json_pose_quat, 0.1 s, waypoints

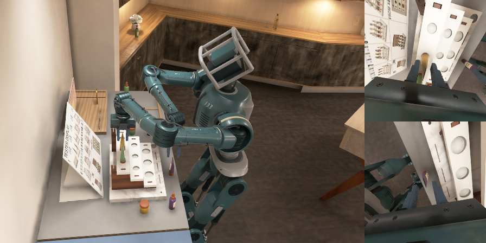R 256 59 112, 0 0 -100, 99 -14 0, 36. L 498 27 198, 2 1 -100, -100 1 -2, 28. Base. Camera 526 1268 1188, -19 -79 -58, -98 17 10
{"right": {"position": [0.256, 0.059, 0.112], "rotation": [0.003, -0.756, -0.654, -0.001], "gripper": 0.036}, "left": {"position": [0.498, 0.027, 0.198], "rotation": [0.009, -0.705, 0.709, -0.001], "gripper": 0.028}, "base": [0.000, 0.000, 0.000]}

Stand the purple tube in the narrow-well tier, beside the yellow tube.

{"right": {"position": [0.256, 0.060, 0.082], "rotation": [0.003, -0.759, -0.651, 0.000]}, "left": {"rotation": [0.004, -0.706, 0.709, 0.002]}, "base": [0.001, -0.001, 0.001]}
